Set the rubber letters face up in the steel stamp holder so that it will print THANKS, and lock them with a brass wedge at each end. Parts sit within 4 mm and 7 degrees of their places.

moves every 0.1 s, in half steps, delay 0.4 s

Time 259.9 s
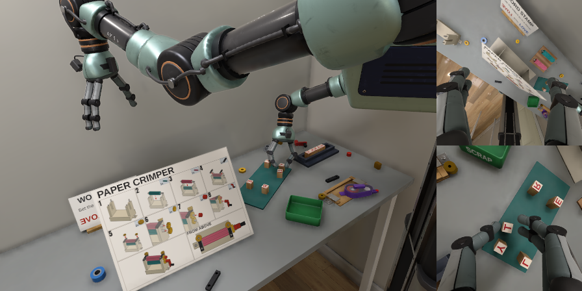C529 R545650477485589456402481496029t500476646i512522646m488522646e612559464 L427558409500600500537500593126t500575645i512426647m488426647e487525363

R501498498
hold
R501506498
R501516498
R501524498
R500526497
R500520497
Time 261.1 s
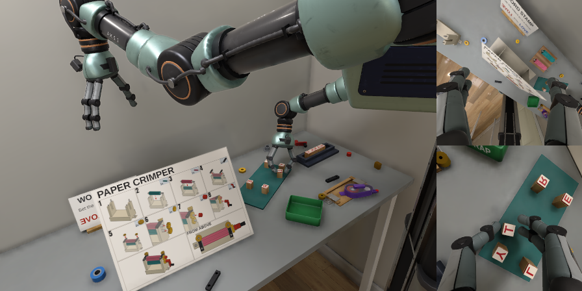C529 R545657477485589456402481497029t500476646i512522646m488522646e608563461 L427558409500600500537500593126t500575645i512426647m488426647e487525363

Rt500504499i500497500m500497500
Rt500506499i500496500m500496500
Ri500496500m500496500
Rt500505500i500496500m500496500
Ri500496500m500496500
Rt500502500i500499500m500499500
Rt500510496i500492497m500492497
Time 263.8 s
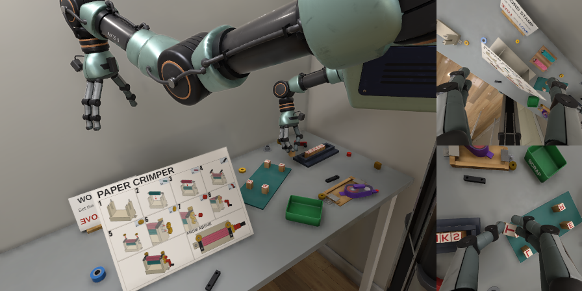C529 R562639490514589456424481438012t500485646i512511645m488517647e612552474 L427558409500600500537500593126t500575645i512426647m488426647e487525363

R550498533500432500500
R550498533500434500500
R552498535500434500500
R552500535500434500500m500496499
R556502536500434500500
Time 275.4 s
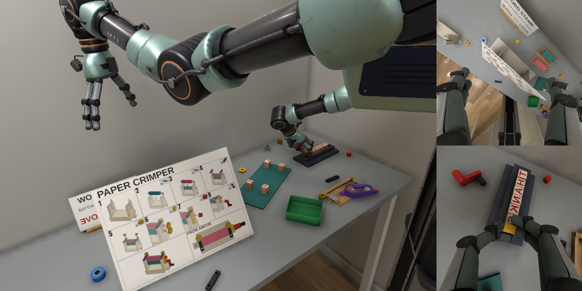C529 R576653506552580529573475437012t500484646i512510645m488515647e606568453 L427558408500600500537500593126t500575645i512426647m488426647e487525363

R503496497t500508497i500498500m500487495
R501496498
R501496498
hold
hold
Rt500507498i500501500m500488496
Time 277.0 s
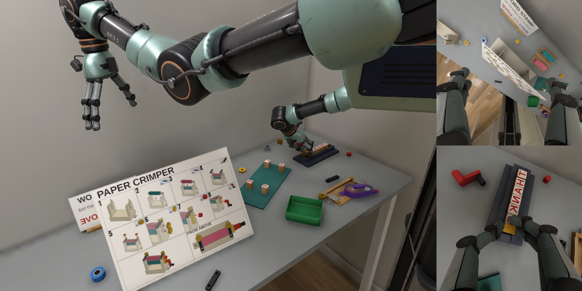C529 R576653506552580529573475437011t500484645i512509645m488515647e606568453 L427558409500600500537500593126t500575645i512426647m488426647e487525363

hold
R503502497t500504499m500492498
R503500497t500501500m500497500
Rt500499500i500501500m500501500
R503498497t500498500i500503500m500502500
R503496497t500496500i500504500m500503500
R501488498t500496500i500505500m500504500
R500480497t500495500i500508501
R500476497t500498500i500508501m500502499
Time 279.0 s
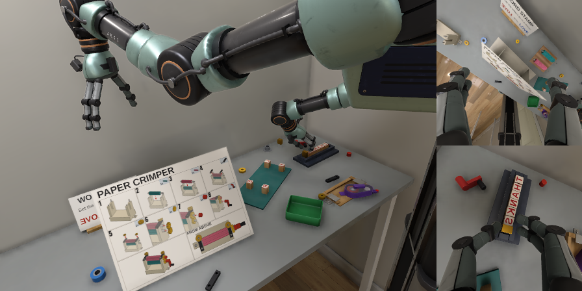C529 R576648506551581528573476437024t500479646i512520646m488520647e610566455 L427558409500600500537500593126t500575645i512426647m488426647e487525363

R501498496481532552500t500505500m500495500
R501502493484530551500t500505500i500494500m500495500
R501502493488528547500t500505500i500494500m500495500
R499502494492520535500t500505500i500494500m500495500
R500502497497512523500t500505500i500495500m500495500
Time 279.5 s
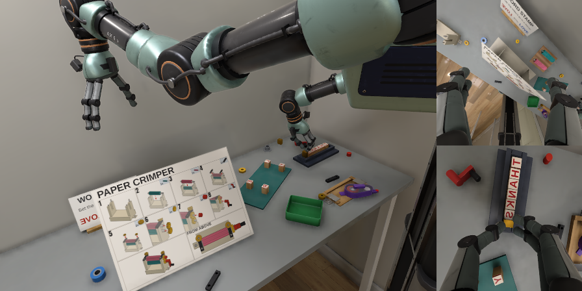C529 R575648505526596509565489425009t500487646i512512647m488513647e621552467 L427558409500600500537500593126t500575645i512426647m488426647e487525363

R501502498498506512500t500503499i500497499m500497499
Rt500511495i500490496m500491496
Rt500520489i500483491m500484492
Rt500525485i500479489m500480490
R503498497t500518489i500485492m500486493
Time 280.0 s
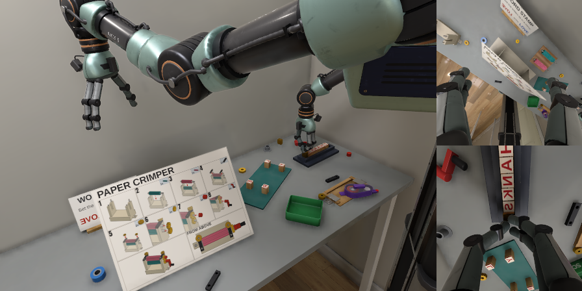C529 R575650504500600500554500416000t500494645i512505647m488506647e628540473 L427558409500600500537500593126t500575645i512426647m488426647e487525363

Rt500509495i500492496m500493497
Rt500502499i500498499m500498500
Rt500498501i500501501m500502501
R503502497t500498500i500501500
R503506497m500501500
R503508497
R501506498
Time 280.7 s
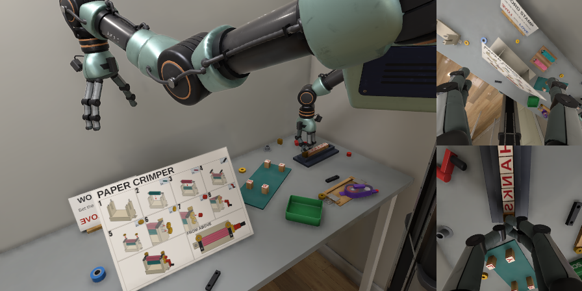C529 R575650504500600500554500416000t500497644i512503646m488503646e628540473 L427558409500600500537500593126t500575645i512426647m488426647e487525363

R503510497t500508496i500495498m500495497
R503510497t500517490i500487494m500487493
R504510498t500524485i500482490m500482490
Rt500522486i500483491
Rt500521487
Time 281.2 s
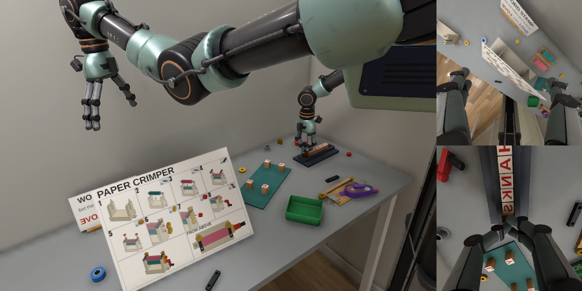C529 R575651504500600500554500416000t500495644i512502645m488504646e628542472 L427558409500600500537500593126t500575645i512426647m488426647e487525363

Rt500520488
hold
R503504497
R501508496
R501510496
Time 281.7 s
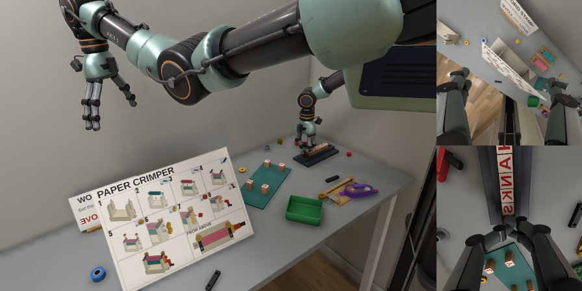C529 R575652504500600500554500416000t500499642i512500644m488501644e628543471 L427558409500600500537500593126t500575645i512426647m488426647e487525363

R503512497
R503512497
R504514498
hold
R503510500
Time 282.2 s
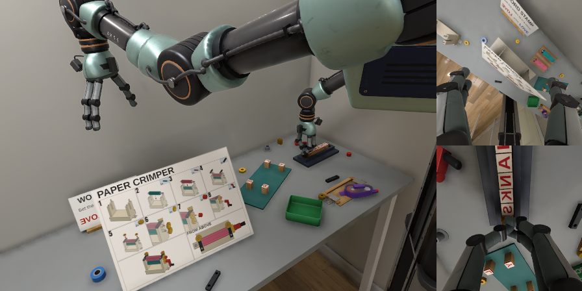C529 R575653504500600500554500416000t500500642i512500644m488501644e627545470 L427558409500600500537500593126t500575645i512426647m488426647e487525363

hold
hold
R503504497
R503496497
R501482498
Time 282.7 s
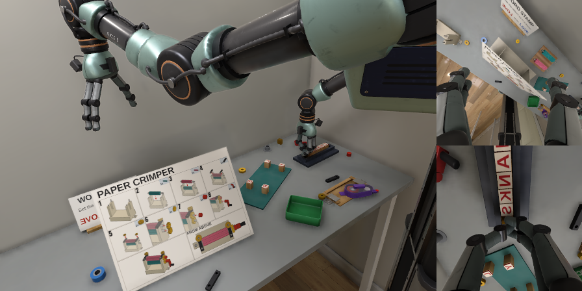C529 R575654503500600500554500416000t500500642i512500644m488501644e627546470 L427558408500600500537500593126t500575645i512426647m488426647e487525363

R500470497
R499474494
hold
hold
R501496498
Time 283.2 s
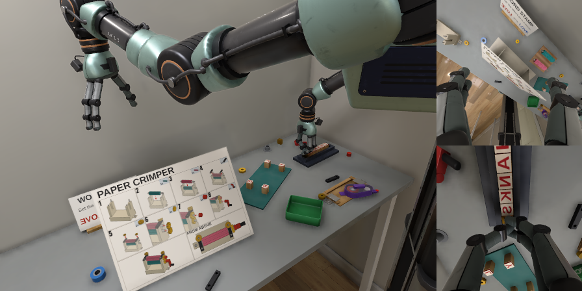C529 R575652504500600500554500416000t500500642i512500644m488501644e628542472 L427558409500600500537500593126t500575645i512426647m488426647e487525363

hold
hold
R499494504499506502500t500510492i500492495m500493495
R496488512499512502500t500493499i500508500m500507500
R490488528497524503500t500480502i500518502m500518502
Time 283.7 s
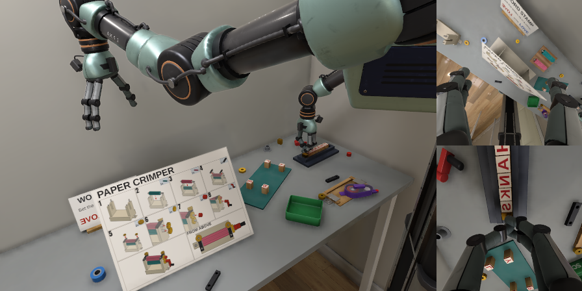C529 R575650503500600500554500416000t500500642i512500644m488501644e629540473 L427558409500600500537500593126t500575645i512426647m488426647e487525363

R486492540493536505500t500480503i500519503m500518503
R481496552492550509500
R480498556491558511500i500507501m500506501
R481498554493562512500t500498501i500502500
R482498550494564513500t500500501
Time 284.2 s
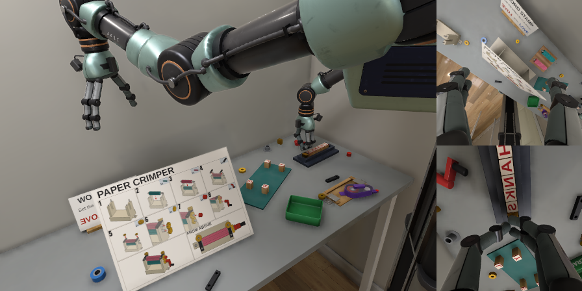C529 R573649509498600497539498408012t500485644i512513646m488514646e626540475 L427558409500600500537500593126t500575645i512426647m488426647e487525363

R483498546497564513500
R483498546497564513500t500501500i500499500m500499500
R483500546499562514500t500501500
R482502547500566516500
R482502547503564515500
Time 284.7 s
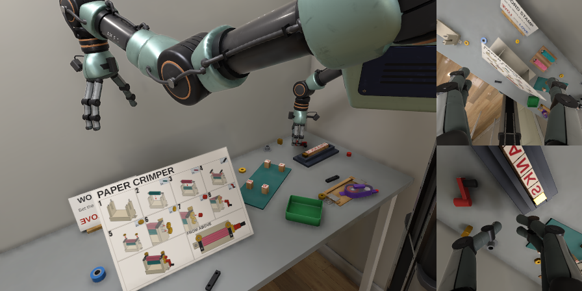C529 R568649523484599496485493401024t500479646i512520647m488520647e619543477 L427558409500600500537500593126t500575645i512426647m488426647e487525363

R482500550504564514500
R481500552506564515500
R479502550507560514500
R480504546507550511500
R484506536505536507500
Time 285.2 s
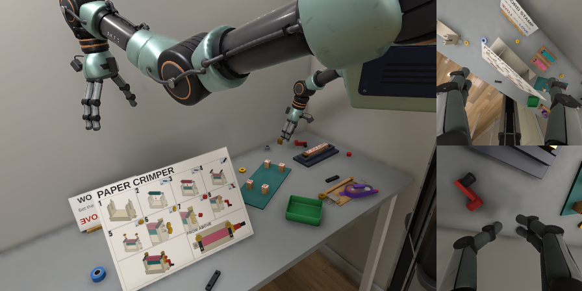C529 R562650537472596508435488425023t500480645i512519647m488519647e614547477 L427558409500600500537500593126t500575645i512426647m488426647e487525363

R490508525505524504500
R496506512503512503500
R500502503
R501498498501502498500
R501498498
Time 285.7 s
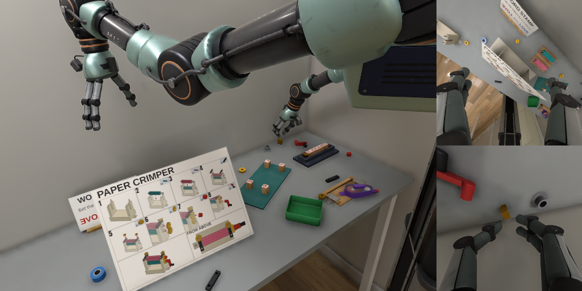C529 R558652548471593524412484456023t500480646i512519647m488519647e606552476 L427558409500600500537500593126t500575645i512426647m488426647e487525363

R501498498500500500500
hold
hold
R501504496500494500500
R501514496502490501500
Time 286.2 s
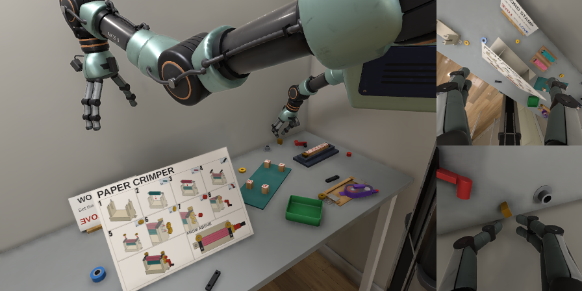C529 R558653549472593525411484458023t500480646i512519647m488519647e605552476 L427558409500600500537500593126t500575645i512426647m488426647e487526363

R501522496502492501500
R503524497
R501520496
R501512496
R503504497
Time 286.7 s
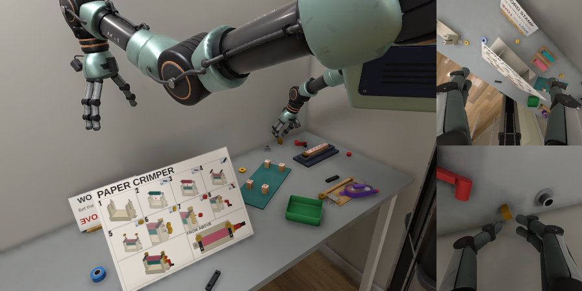C529 R558656549470592524413484453023t500480645i512519647m488519647e601554476 L427558409500600500537500593126t500575645i512426647m488426647e487525363

hold
hold
hold
hold
Rt500505500i500495500m500495500
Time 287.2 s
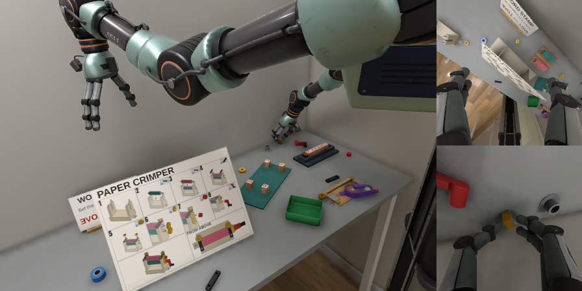C529 R558659549470592524413484453023t500480646i512519647m488519647e596556476 L427558409500600500537500593126t500575645i512426647m488426647e487526363

hold
Rt500505500i500494500m500494500
Rt500505500i500494500m500494500
Rt500503499i500497499m500497499
Rt500511495i500491496m500492496
Rt500518491i500486493m500487494
hold
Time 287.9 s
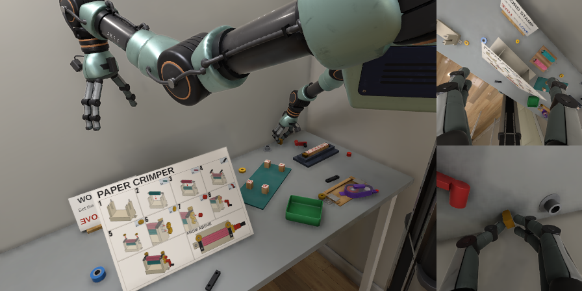C529 R558659549470592524413484453013t500485646i512514647m488514647e596556476 L427558409500600500537500593126t500575645i512426647m488426647e487525363

R500496497i500484493
Ri500483492m500496498
Rt500509496i500486494m500501500
Rt500509497i500487495m500502501
R503490497
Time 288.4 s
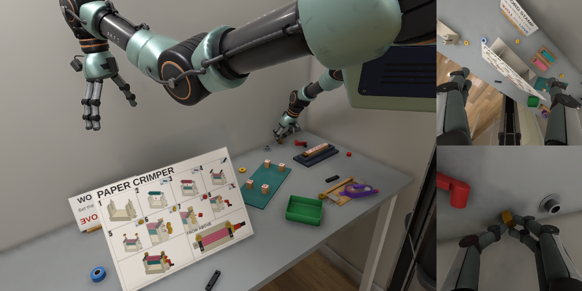C529 R558659549470592524413484453002t500490644i512513647m488504643e596556476 L427558409500600500537500593126t500575645i512426647m488426647e487525363

R503478497m500501501
R507474482
R514478455t500508496
R517492441m500501501
R512508453
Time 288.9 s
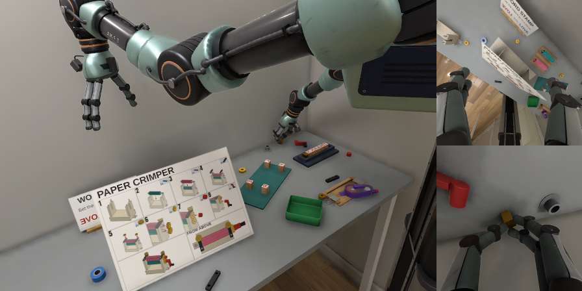C529 R558659549470592524413484453003t500489644i512513647m488505643e598555476 L427558409500600500537500593126t500575645i512426647m488426647e487526363

R506514474500500500500t500509496m500500501
R500512490i500485494
hold
R500500497i500487495
R503498497t500508497i500489496m500501501
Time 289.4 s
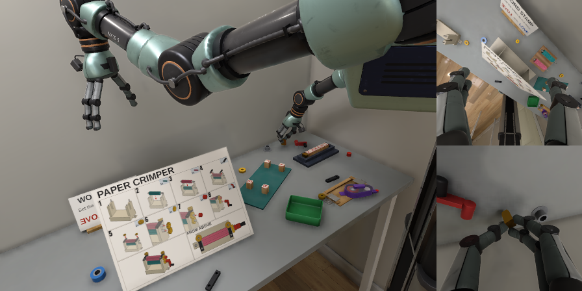C529 R561657540470592524413484453003t500489644i512513647m488505644e611554472 L427557409500600500537500593126t500575645i512426647m488426647e487525363

Rm500502501
Rt500507497
Ri500490496
Rt500506498m500503501
R501498496501500506500t500505498i500491497
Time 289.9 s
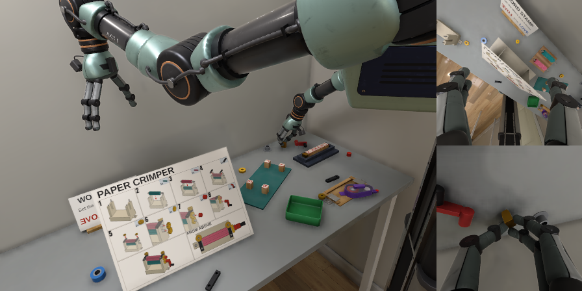C529 R560659539470592524413484453003t500489645i512514647m488505644e610555472 L427558409500600500537500593126t500575645i512426647m488426647e487526363

R504498495503500515500
R507498495505500522500t500505498
R508498496505500522500i500489496
R507498498504500514500
R503498500502500507500
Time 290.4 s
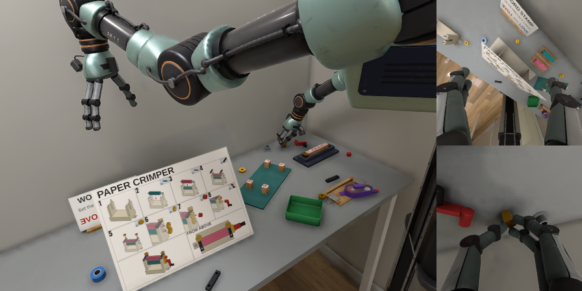C529 R560659539468591524414482453004t500489645i512514647m488506645e611555471 L427558409500600500537500593126t500575645i512426647m488426647e487525363

hold
Rt500505498i500491496
hold
Rt500502499i500495498
R503498497t500501500i500500501
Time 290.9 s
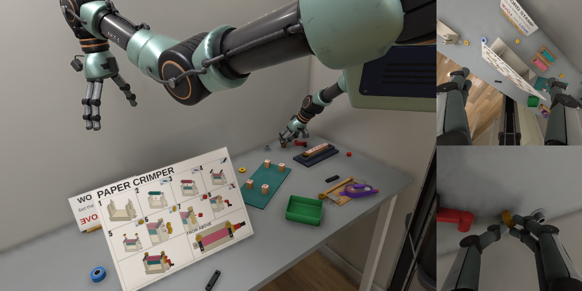C529 R561659539456586527417472452005t500489645i512513647m488507645e612555470 L427558409500600500537500593126t500575645i512426647m488426647e487525363

Rt500499500i500501500m500502500
R501496496t500497500i500503500m500503500
R500490497t500496500i500503499m500504500
R501478498t500491500i500508500m500510501
R501476498501508498500t500491500i500506500m500511501
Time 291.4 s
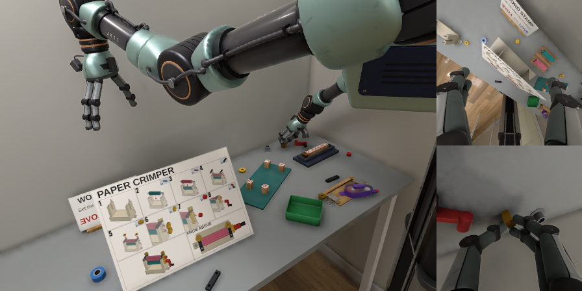C529 R561659539456586527417472452006t500488645i512515648m488507645e612555470 L427558409500600500537500593126t500575645i512426647m488426647e487525363

R501482496500520497500m500510501
R499490494500530497500t500497500
R498492496500534497500
R498494496498536499500
R498492496497536497500
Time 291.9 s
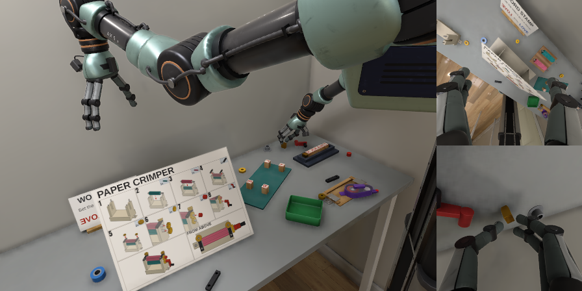C529 R561657539458586529414473456024t500479645i512521647m488517646e616552471 L427558409500600500537500593126t500575645i512426647m488426647e487525363

R498494496498540496500
R500494497498548496500
R500492497497556497500
R500490497495560496500
R497492497495562496500
